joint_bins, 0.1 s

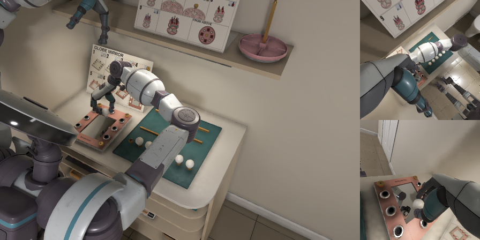R joints 117 9 -82 82 113 -75 -56, 644 236 113, 0 -1 -100, -59 81 -1, 31, tips 21 32 153, 34 84 154, 9 83 154. L joints 162 39 -88 82 132 -115 45, 574 153 588, -68 0 -74, -71 27 65, 119, tips 21 14 152, 30 -130 154, 6 -130 154. Torso joints 357. Base. Camera -89 -512 1017, 65 28 -70, 42 -91 3

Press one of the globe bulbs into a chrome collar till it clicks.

129 118 127 115 129 129 126 34 128 128 128 128 128 128 128 128 128 128 128 128 128 128 128 128 255 128 128 128 128 128 128 128 128 128 128 128 128 128
